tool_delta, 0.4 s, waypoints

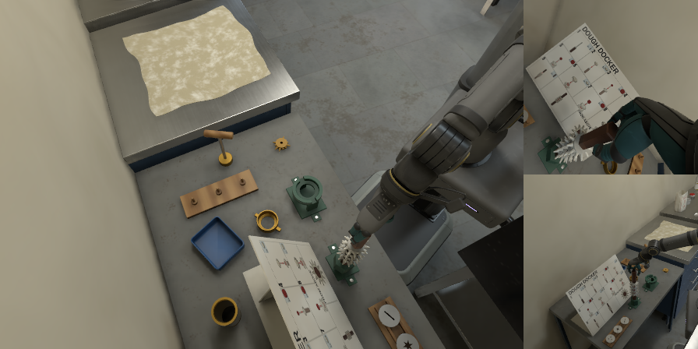R 166 624 200, 0 100 2, -82 1 -57, 22, tips 13 15 104, 13 63 106, 5 36 62. Camera 888, -5 88 47, 100 5 0

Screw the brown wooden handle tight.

R499503499499501414501t500500500i500500500m500500500
